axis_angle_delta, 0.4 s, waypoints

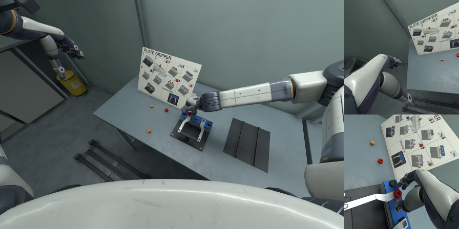R 506 -99 106, 0 -1 -100, 95 32 -1, 32, tips 15 23 124, 24 70 126, 7 70 125, -10 39 63, -22 40 57. L 472 337 413, 0 0 -100, -100 0 0, 96, tips 15 12 123, 21 -106 124, 4 -106 125, -13 -107 122, -28 -104 102. Camera 122 1 627, 58 1 -82, 1 -100 0

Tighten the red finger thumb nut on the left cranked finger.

right position: 0.1 0.0 0.2; rotation: 0.01 -0.01 1.00 31.6; gripper: 3.2; thumb: 0.0 0.0 0.0; index: 0.0 0.0 0.0; middle: 0.0 0.1 0.0; ring: 0.0 0.0 0.2; little: 0.1 0.0 0.2
left position: 0.0 0.0 0.0; rotation: 0.60 0.76 -0.26 0.1
